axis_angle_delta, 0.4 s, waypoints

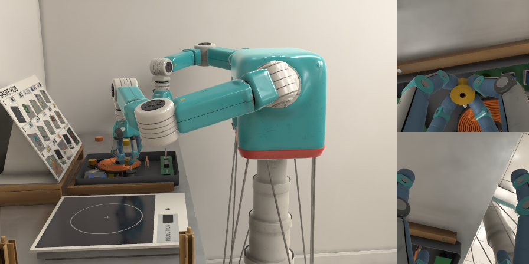R 391 -300 927, -1 1 -100, -93 37 1, 126, tips 0 -73 123, 72 0 123, 0 72 123, -72 0 123. L 457 123 901, 1 -1 -100, 75 67 0, 20, tips 0 16 123, 17 0 123, 0 -17 122, -17 0 123. Base. Camera 215 1383 1296, 2 -97 -24, -100 -2 0

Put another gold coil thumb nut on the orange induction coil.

right position: 0.0 0.0 0.0; index: 0.0 0.0 0.0; ring: 0.0 0.0 0.0
left position: 0.2 -5.7 -0.6; rotation: -0.01 0.00 1.00 23.9; gripper: 0.5; thumb: 0.0 -1.8 -1.1; index: -2.4 0.4 -1.5; middle: 0.0 2.2 -1.3; ring: 2.4 0.4 -1.4
base: 0.0 0.0 0.0
